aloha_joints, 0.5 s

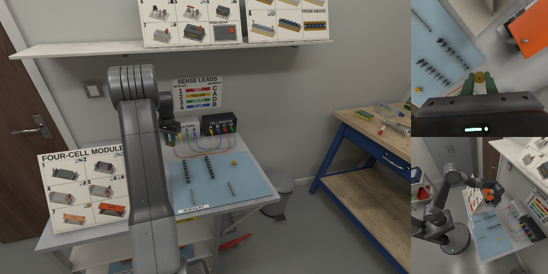R joints 8 50 62 0 68 -145, 661 -148 144, 0 0 -100, 68 74 0, 24. Torso joints 523. Base. Camera -86 -33 711, 75 -30 -58, -37 -93 0
[0.133, 0.874, 1.076, -0.004, 1.191, -2.530, 0.22, 0.523, 0.000, 0.000, 0.000]

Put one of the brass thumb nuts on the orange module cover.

[-0.043, 0.857, 1.046, 0.000, 1.240, -2.799, 0.00, 0.523, 0.000, 0.000, 0.000]
